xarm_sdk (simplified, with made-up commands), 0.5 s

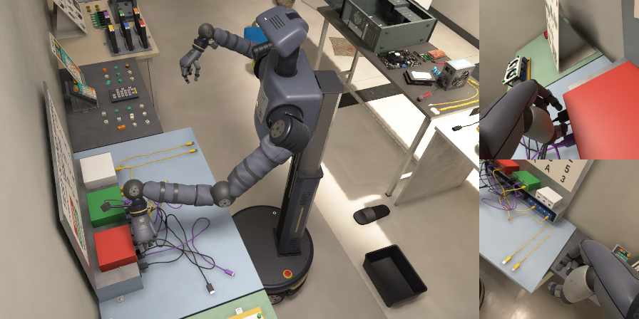R 366 -397 289, -7 18 -98, 90 43 1, 12, tips 15 27 125, 15 66 126, 6 43 74, -10 40 66, -21 39 59. L 581 374 136, 8 9 -99, 34 -94 -6, 13, tips 11 -29 124, 15 -68 126, 7 -45 64, -10 -43 56, -22 -41 51. Base. Camera 389 1132 1423, -12 -66 -74, -99 12 5
right.set_servo_cartesian([365.8, -397.1, 288.5, 179.3, -11.0, 115.8])
right.set_gripper_position(110)
right.move_thumb(15.0, 27.3, 124.5)
right.move_index(14.9, 66.3, 125.8)
right.move_middle(6.5, 43.1, 73.9)
right.move_ring(-10.0, 40.0, 65.8)
right.move_little(-21.3, 38.7, 59.4)
left.set_servo_cartesian([581.1, 373.5, 135.6, -176.7, -6.1, 19.6])
left.set_gripper_position(111)
left.move_thumb(10.8, -28.9, 124.0)
left.move_index(14.9, -68.1, 126.0)
left.move_middle(6.7, -44.8, 63.6)
left.move_ring(-10.1, -42.6, 56.5)
left.move_little(-22.1, -41.3, 51.4)
base.move(0.0, 0.0, 0.0)

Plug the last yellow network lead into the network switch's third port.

right.set_servo_cartesian([365.6, -397.2, 288.5, 179.3, -11.0, 115.8])
right.set_gripper_position(108)
right.move_thumb(15.2, 27.3, 124.5)
right.move_index(14.3, 66.7, 125.8)
right.move_middle(6.4, 43.6, 73.6)
right.move_ring(-10.0, 39.9, 65.8)
right.move_little(-21.0, 38.8, 59.4)
left.set_servo_cartesian([541.2, 364.3, 165.3, -176.7, -6.2, 5.2])
left.set_gripper_position(146)
left.move_thumb(14.8, -24.9, 124.0)
left.move_index(14.9, -69.2, 125.2)
left.move_middle(6.6, -43.4, 72.1)
left.move_ring(-10.0, -40.5, 63.8)
left.move_little(-22.0, -40.2, 57.5)
base.move(-0.2, 0.0, 0.1)
